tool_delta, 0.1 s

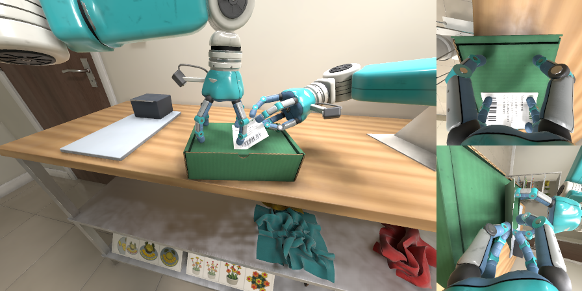R 98 135 324, -90 37 -23, -42 -62 66, 16, tips 0 -6 123, 24 0 124, 0 24 124, -6 0 122. L 7 147 308, -4 100 2, -67 -4 74, 100, tips 0 57 123, 56 0 123, 0 -56 123, -57 0 123. Base. Head 12 32. Camera 233, 0 53 85, 100 0 0

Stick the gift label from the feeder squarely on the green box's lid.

R498498496500500500486t500506497i503500500m500503500r509500495 L500500506500503500501t500500500i500500500m500500500r498500501
